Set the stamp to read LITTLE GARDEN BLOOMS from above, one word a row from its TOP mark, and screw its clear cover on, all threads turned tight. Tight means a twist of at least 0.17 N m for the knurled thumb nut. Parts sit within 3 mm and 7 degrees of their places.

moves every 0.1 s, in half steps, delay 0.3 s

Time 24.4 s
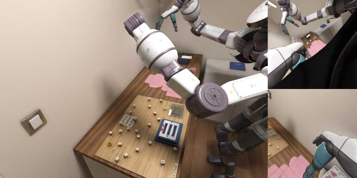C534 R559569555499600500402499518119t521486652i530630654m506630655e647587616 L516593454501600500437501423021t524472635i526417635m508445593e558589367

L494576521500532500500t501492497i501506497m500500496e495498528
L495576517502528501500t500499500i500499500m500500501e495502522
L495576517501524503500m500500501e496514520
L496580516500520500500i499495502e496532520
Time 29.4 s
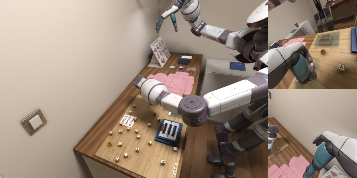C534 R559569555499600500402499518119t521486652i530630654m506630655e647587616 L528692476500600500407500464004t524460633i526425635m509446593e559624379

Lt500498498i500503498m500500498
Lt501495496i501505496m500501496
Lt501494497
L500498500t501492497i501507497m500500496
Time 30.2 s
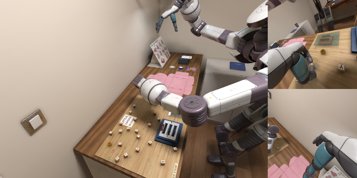C534 R559569555499600500402499518119t521486652i530630654m506630655e647587616 L528692476501600500407501464003t524460633i527427635m509446588e558623379

L501442451503452499500m500500496e518472404
L501464423503430497500
L501482408503418497500m500500496
L501496408505414498500e574496347
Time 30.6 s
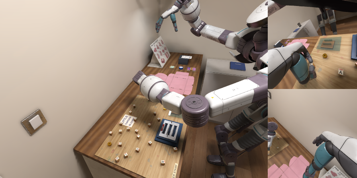C534 R559569555499600500402499518119t521486652i530630654m506630655e647587616 L528679472500600500412500453003t524460633i527427636m509446584e560618367

L502502410505414498500m500499498e582488352
L504502411505416498500e589484361
L504502411506416500500e595480373
L502500410506416502500e599474385
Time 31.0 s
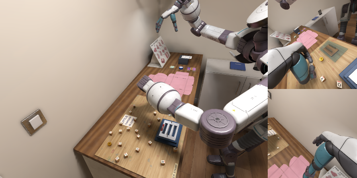C534 R559569554499600500402499518119t521486652i530630654m506630655e647587616 L528676453501600502455502411003t524460633i527427636m509446579e575616335

L503500413506420500500e593472404
L503504419506424500500
L501502423504426502500
L503502425503428503500e576500447
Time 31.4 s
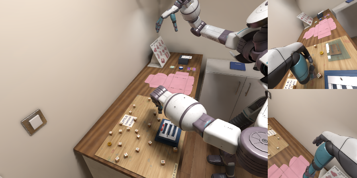C534 R559569555499600500402499518119t521486652i530630654m506630655e647587616 L529675434499600504516505401003t524460633i527427636m509445579e595610311

L502502427503428503500e570506455
L503506425501428503500e557500465
L500510426500430504500
L499518444500444504500
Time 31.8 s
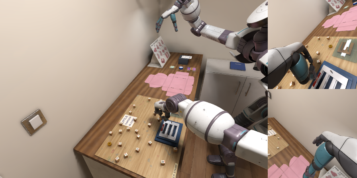C534 R559569555499600500402499518119t521486652i530630654m506630655e647587616 L530676418496600506566507425003t524460633i527427636m509445579e611609299

L500524463499464502500
L501520483499484502500
L498508495497494501500
hold
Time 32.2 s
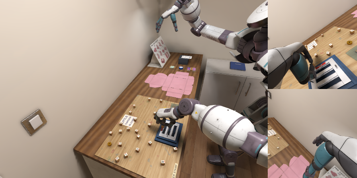C534 R559569555499600500402499518119t521486652i530630654m506630655e647587616 L531678404492600505592509461003t524460633i527427636m509445579e619609295

L500500500
hold
hold
L502506501498498504500
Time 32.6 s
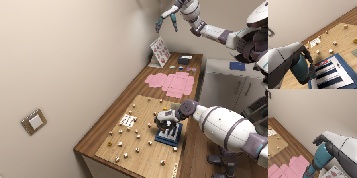C534 R559569555499600500402499518119t521486652i530630654m506630655e646587616 L530680403491600503594509466003t524460633i527427636m509445579e619610295

L506514502496496505500
L506518502
L501518503
L499518502
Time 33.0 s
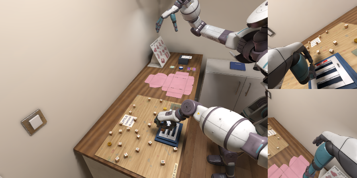C534 R559569555499600500402499518119t521486652i530630654m506630655e646587616 L531681402490599501594510467003t524460633i527427636m509445579e619610295

L500516500
L500510500
L500506500
L501502498499500497500
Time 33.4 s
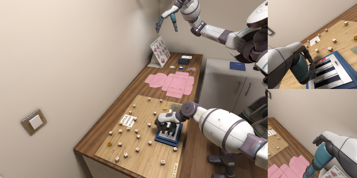C534 R559569555499600500402499518119t521486652i530630654m506630655e646587616 L531685403489599501594510467003t524460633i527427636m509445579e618612296

L501500498497500492500
L498500499495500487500
L497502501492500484500
L499504502494500489500
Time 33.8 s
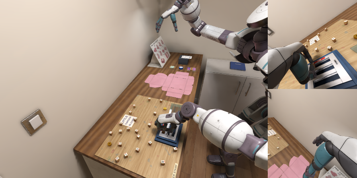C534 R559569555499600500402499518119t521486652i530630654m506630655e646587616 L531686403492600500594508467003t524460633i527427636m509445579e617612296

L498506499
L496506494503500497500
L494504493506500496500
L496502494
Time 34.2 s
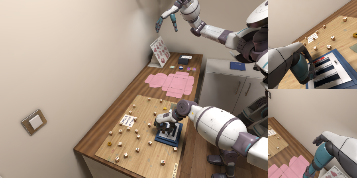C534 R559569555499600500402499518119t521486652i530630654m506630655e646587616 L531687403500600496594499467003t524460633i527427636m509445579e614613298

hold
hold
hold
L500500500t501494498i501505498m500499500
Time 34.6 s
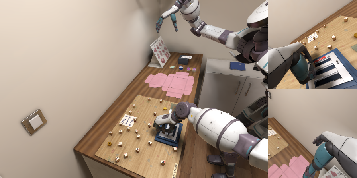C534 R559569555499600500402499518119t521486652i530630654m506630655e646587616 L530687402501600499594498467003t524460633i527427636m509445579e614613298

Lt500498499i500502499m500499500
L500500500501500498500t500501500i500499500m500501500
Lm500501500
Lt500502500i500498500
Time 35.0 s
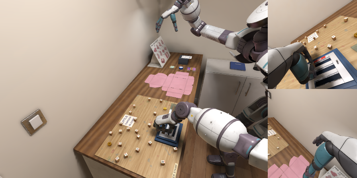C534 R559569555499600500402499518119t521486652i530630654m506630655e646587616 L530687402501600499594498467004t524460633i527427636m509444579e614613298

Lt500503500i499496500m500500504
Lt500506500i499493500m500500507
Lt500507501i499492500m500500510
Lt500504500m500501509
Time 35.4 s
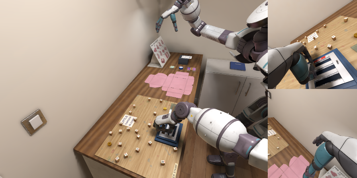C534 R559569555499600500402499518119t521486652i530630654m506630655e646587616 L530687402502600499594498467006t524461633i527425636m509445579e614612298

Lm500500507
hold
hold
L500496500
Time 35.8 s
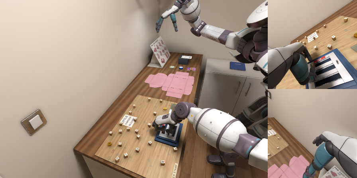C534 R559569555499600500402499518119t521486652i530630654m506630655e646587616 L530687402502600499594498467015t524467634i526417636m509446591e614612298

L500484500
L494470498500494500500e499486497
L473470487500468500500e484492507
L450476475499442502500e468506519
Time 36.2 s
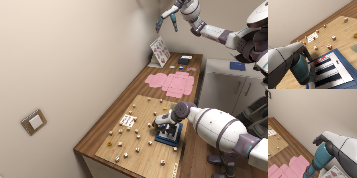C534 R559569555499600500402499518119t521486652i530630654m506630655e646587616 L530686402502600499594498467015t524467633i526417636m509446592e615612298

L439488469500426500500e455518531
L433494468499422502500e444522542
L434500466497422501500e439526548
L434500466497420501500e437526554
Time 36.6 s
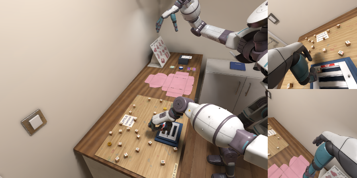C534 R559569555499600500402499518119t521486652i530630654m506630655e647587616 L522681397502600501600498504015t524467633i526417636m509446592e609612301

L436500467497420501500e434526560
L435498469497422501500e434524566
L435500469497422501500e434524570
L433500468497420501500e438522572
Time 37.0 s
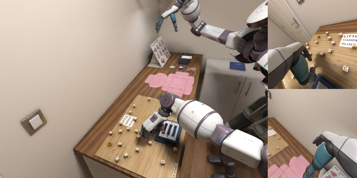C534 R559569555499600500402499518119t521486652i530630654m506630655e646587616 L507681389502600502581498559015t524467633i526417636m509446592e596618312

L436502467496420500500e438522578
L435500469496422498500e438512583
L435502469496422498500e436484582
L435504469497422501500e434454583
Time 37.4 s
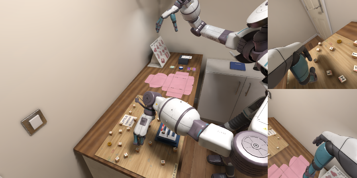C534 R559569555499600500402499518119t521486652i530630654m506630655e646587616 L493681382500600502534498594015t524467633i526417636m509446592e583622327

L438510468497426501500e437448585
L441516469497430501500e445468592
L457526478497448501500e462498577
L476530490497472501500
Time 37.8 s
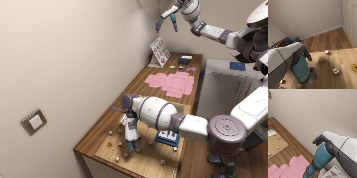C534 R559569555499600500402499518119t521486652i530630654m506630655e647587616 L479682375500600502476498597015t524467633i526417636m509446592e569615344

L492526494497488501500
hold
hold
hold
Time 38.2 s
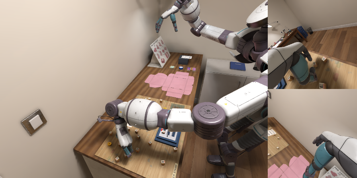C534 R559569555499600500402499518119t521486652i530630654m506630655e647587616 L473688371500600501451500587015t524467633i526417636m509446592e564616357

hold
hold
hold
L497502501
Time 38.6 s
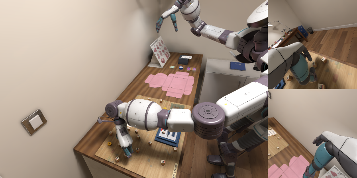C534 R559569555499600500402499518119t521486652i530630654m506630655e647587616 L473688371500600500451500587015t524467633i526417636m509446592e564616356

hold
hold
hold
L503510488t500497500i500503500
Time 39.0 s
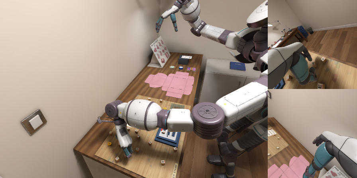C534 R559569555499600500402499518119t521486652i530630654m506630655e647587616 L473688371500600500451500587015t524467633i526417636m509446592e563616357

L503522477t500498499i500502499
L501524481t501496499i501504498m500500498
L500516494t500498500i500501500m500500501
Lt500500499i500502500m500500501
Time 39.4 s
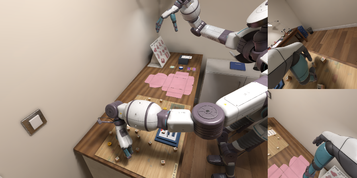C534 R559569555499600500402499518119t521486652i530630654m506630655e647587616 L473691369500600500451500587012t524465633i526419636m509446592e564617356

Lt500498499i500504499m500500498
L500500500t500500501i500500501m500500501
Lt500500501i500499500m500500501
hold
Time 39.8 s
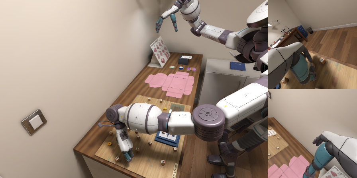C534 R559569555499600500402499518119t521486652i530630654m506630655e647587616 L473693368500600500451500587010t524463632i526421635m509446592e564618356

Li500499500
hold
hold
L503500499
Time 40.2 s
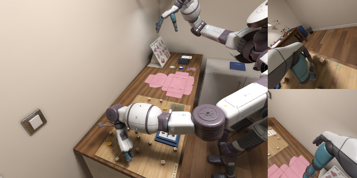C534 R559569555499600500402499518119t521486652i530630654m506630655e647587616 L473693368500600500451500587010t524463633i526420635m509446593e564618356

hold
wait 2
Lt500497500i500503500
Lt500495500i501505500
hold
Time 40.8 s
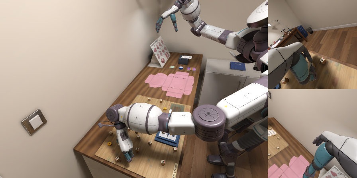C534 R559569555499600500402499518119t521486652i530630654m506630655e647587616 L473693368500600500451500587010t524463633i526420635m509446593e565619355

Li501505500
Lt500503500i500505500
Lt500502500i499500500
Lt500499499i500501499m500500499
Lt500493498i501505498m500501496
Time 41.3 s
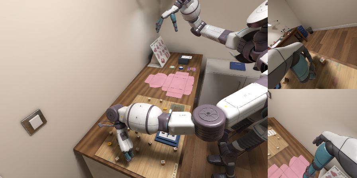C534 R559569555499600500402499518119t521486652i530630654m506630655e647587616 L473693368500600500451500587003t524459633i527426636m509446593e564619355

Lt500492497i501507497
Lm500500496
L500492500t501492497i501507497m500500496
L500474500m500500496
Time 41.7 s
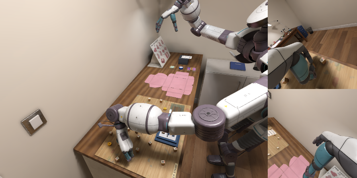C534 R559569555499600500402499518119t521486652i530630654m506630655e647587616 L473693368500600500451500587003t524460633i527427635m509446591e564618355

L503452503500506500500m500500496
L512434507500514500500m500500496e507460466
L525432517498532499500e516438446
L547448528498556499500m500500496e527426424
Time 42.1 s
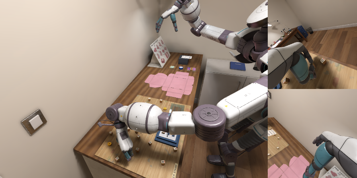C534 R559569555499600500402499518119t521486652i530630654m506630655e647587616 L473689368499600500452500588003t524459633i527427636m509446586e565616353

L563472537497572497500e541444415
L569488541497578497500e546466419
L572500545498582499500m500499498e552482420
L572504545498584499500e556486421
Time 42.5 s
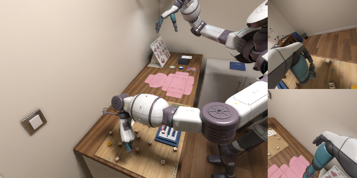C534 R559569555499600500402499518119t521486652i530630654m506630655e647587616 L481677373499600499482501598003t524459633i527427636m509446581e571603339

L572500545498584499500e559484425
L572500547500584500500e562494428
L572500547499584502500e569504427
L572502545499586502500e571502432
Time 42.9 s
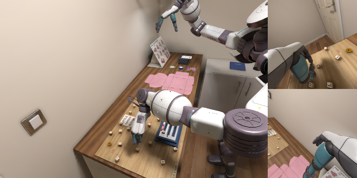C534 R559569555499600500402499518119t521486652i530630654m506630655e646587616 L496676383498600496543504590003t524459633i527427636m509445579e582599322

L571500544501586503500e575496433
L571502542502584501500e575494438
L573504543502584501500
L571504544504586502500
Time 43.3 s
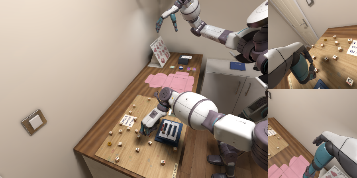C534 R559569555499600500402499518119t521486652i530630654m506630655e647587616 L512676393494600496588507546003t524459633i527427636m509445579e597599308

L564514539504578502500
L543522526504554502500
L523524514504530500500
L506516507503514499500
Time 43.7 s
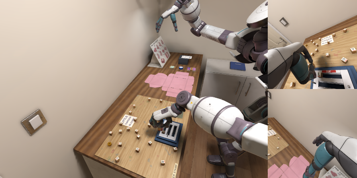C534 R559569555499600500402499518119t521486652i530630654m506630655e646587616 L528677403492600501599508485003t524459633i527427636m509445579e611599298

hold
hold
hold
L499506497504498502500
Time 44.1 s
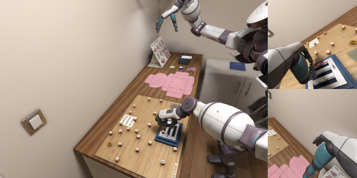C534 R559569555499600500402499518119t521486652i530630654m506630655e646587616 L533680407492600503593509465003t524459633i527427636m509445579e614600297

L499512497503496503500
L501516498501496503500
L500518500e494498504
L499518502
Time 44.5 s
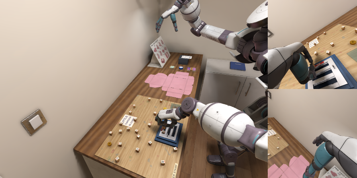C534 R559569555499600500402499518119t521486652i530630654m506630655e646587616 L533681406491599505594510466003t524459633i527427636m509445579e614601296

L499514502
L502512501
L501506498
L501502498499500497500
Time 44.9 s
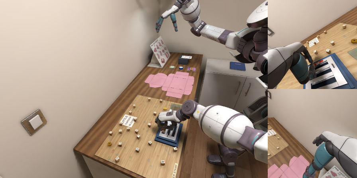C534 R559569555499600500402499518119t521486652i530630654m506630655e647587616 L533685406490599505594511468003t524459633i527427636m509445579e613601297

L500500500497500492500
L499500502495500487500
L497502503492500484500
L497504501
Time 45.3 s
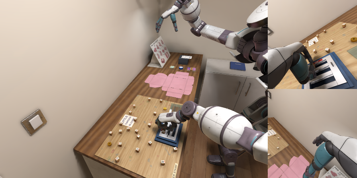C534 R559569555499600500402499518119t521486652i530630654m506630655e647587616 L533686406492600504594509468003t524459633i527427636m509445579e612601297

L498504499
L496504494503500497500
L494504493506500496500
L496504494
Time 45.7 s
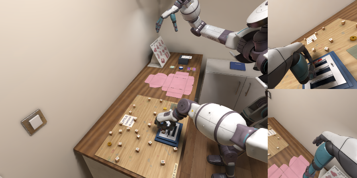C534 R559569555499600500402499518119t521486652i530630654m506630655e647587616 L533687406500600500595500467003t524459634i527427636m509445579e609600299

L499502497501500498500
hold
hold
Lt501494497i501506497m500499500
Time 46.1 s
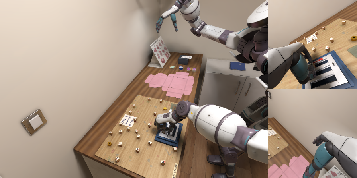C534 R559569555499600500402499518119t521486652i530630654m506630655e647587616 L532687405502600503594499467003t524459634i527427636m509445579e610600299

Lt500498499i500502499m500499500
Lt500501500i500499500m500501500
Lm500501500
Lt500502500i500498500
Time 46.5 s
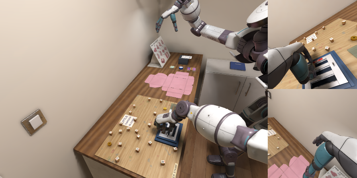C534 R559569555499600500402499518119t521486652i530630654m506630655e647587616 L532687405503600503594499467003t524459634i527427636m509445579e610600299

Lt500503500i499496500m500500503
Lt500506500i499493500m500500507
Lt500506500i499492500m500502509
Lm500501509
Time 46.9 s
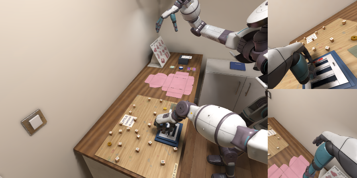C534 R559569555499600500402499518119t521486652i530630654m506630655e647587616 L532687405503600503594499467005t524461633i527425636m509445579e610600299

Lm500500507
hold
hold
L500496500m500499501
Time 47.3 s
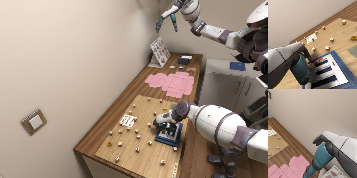C534 R559569555499600500402499518119t521486652i530630654m506630655e647587616 L532687405503600503594499467014t524467633i526417636m509447589e610600299

L500482500
L491468501
L450468501500498500500
L406478503500496500500e453488530
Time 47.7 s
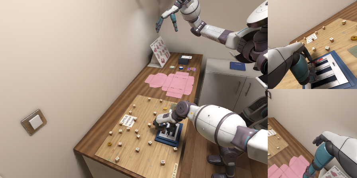C534 R559569555499600500402499518119t521486652i530630654m506630655e647587616 L532687405503600503594498467015t524467633i526417636m509446592e610600299

L379490505500496500500e437488543
L372496506497494501500e431494552
L373500504497494501500e432498556
L373496504499494502500e435498558
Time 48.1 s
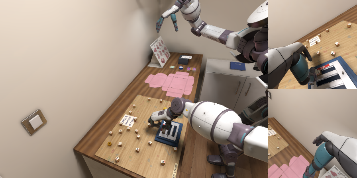C534 R560569555499600500402499518119t521486652i530630654m506630655e647587616 L518681405502600503595499469015t524467633i526417636m509445593e602597304

L374498502498494504500e439502559
L374500502498494504500e439504564
L373502504498494504500e439506570
L372504506498494504500e438508578
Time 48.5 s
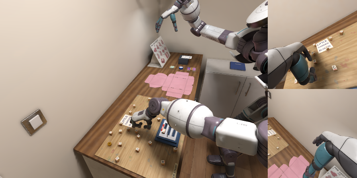C534 R559569555499600500402499518119t521486652i530630654m506630655e646587616 L490680406503600502596498473015t524467633i526417636m509445593e587597317

L377512506498494504500e442514582
L388524504e446522584
L426534502498496504500
L466536499
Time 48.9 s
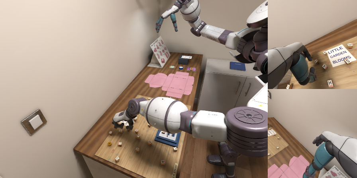C534 R559569555499600500402499518119t521486652i530630654m506630655e646587616 L462681406502600502597498477015t524467633i526417636m509445593e573599334

L488522497
hold
hold
hold
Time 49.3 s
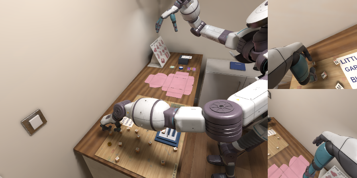C534 R559569555499600500402499518119t521486652i530630654m506630655e646587616 L448687407501600501598499479015t524467633i526417636m509445593e568603344

L491512507t500498500i500503500
L482522512t500499499i500502499
L485522511t501497499i501504498m500500499
L494516504t500498500i500501500m500500501
